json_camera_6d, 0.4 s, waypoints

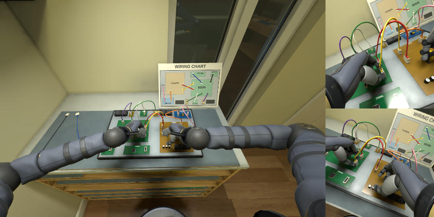R 26 148 600, -37 66 65, -2 -71 70, 16, tips 15 25 124, 15 69 125, 7 44 74, -10 41 66, -21 39 60. L -103 134 656, 32 58 75, 2 79 -62, 3, tips 16 -33 124, 16 -58 126, 6 -45 63, -10 -43 56, -22 -42 51. Base. Camera 627, 0 -70 -71
{"right": {"position": [0.026, 0.148, 0.600], "rotation": [-0.927, -0.248, -0.281, -0.022, -0.712, 0.702], "gripper": 0.016, "thumb": [0.015, 0.025, 0.124], "index": [0.015, 0.069, 0.125], "middle": [0.007, 0.044, 0.074], "ring": [-0.010, 0.041, 0.066], "little": [-0.021, 0.039, 0.060]}, "left": {"position": [-0.103, 0.134, 0.656], "rotation": [0.948, -0.209, -0.238, 0.019, 0.787, -0.617], "gripper": 0.003, "thumb": [0.016, -0.033, 0.124], "index": [0.016, -0.058, 0.126], "middle": [0.006, -0.045, 0.063], "ring": [-0.010, -0.043, 0.056], "little": [-0.022, -0.042, 0.051]}, "base": [0.000, 0.000, 0.000]}

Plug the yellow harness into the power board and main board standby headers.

{"right": {"position": [0.025, 0.147, 0.601], "rotation": [-0.927, -0.248, -0.280, -0.022, -0.711, 0.703], "gripper": 0.016, "thumb": [0.015, 0.025, 0.124], "index": [0.015, 0.069, 0.125], "middle": [0.007, 0.044, 0.074], "ring": [-0.010, 0.041, 0.066], "little": [-0.021, 0.039, 0.059]}, "left": {"position": [-0.104, 0.141, 0.664], "rotation": [0.949, -0.220, -0.225, 0.026, 0.767, -0.641], "gripper": 0.000, "thumb": [0.018, -0.068, 0.107], "index": [0.023, -0.024, 0.106], "middle": [0.006, -0.045, 0.063], "ring": [-0.011, -0.043, 0.056], "little": [-0.022, -0.042, 0.051]}, "base": [0.000, 0.000, 0.000]}
